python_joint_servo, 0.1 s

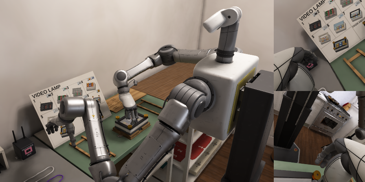R joints 79 25 -89 78 -54 71 83, 465 75 105, -2 1 -100, -89 46 2, 38, tips 14 24 134, 26 78 136, 7 78 135, -11 44 71. L joints 9 46 6 128 42 -93 25, 541 439 162, 0 0 -100, -100 0 0, 104, tips 7 24 126, 25 -126 126, 7 -126 127, -11 -127 123. Torso joints 796. Base. Camera -246 914 830, 56 -70 -45, -78 -63 1
right.servo_j([1.387, 0.432, -1.562, 1.354, -0.935, 1.240, 1.444])
right.gripper.move(0.038)
right.move_thumb(0.014, 0.024, 0.134)
right.move_index(0.026, 0.078, 0.136)
right.move_middle(0.007, 0.078, 0.135)
right.move_ring(-0.011, 0.044, 0.071)
left.servo_j([0.157, 0.809, 0.100, 2.225, 0.728, -1.621, 0.436])
left.gripper.move(0.104)
left.move_thumb(0.007, 0.024, 0.126)
left.move_index(0.025, -0.126, 0.126)
left.move_middle(0.007, -0.126, 0.127)
left.move_ring(-0.011, -0.127, 0.123)
torso.move(0.796)
base.move(0.000, 0.000, 0.000)

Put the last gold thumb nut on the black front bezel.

right.servo_j([1.439, 0.315, -1.591, 1.154, -0.952, 1.520, 1.059])
right.move_thumb(0.014, 0.024, 0.135)
left.servo_j([0.156, 0.809, 0.102, 2.225, 0.729, -1.620, 0.435])
left.move_thumb(0.007, 0.023, 0.126)
left.move_ring(-0.011, -0.126, 0.123)
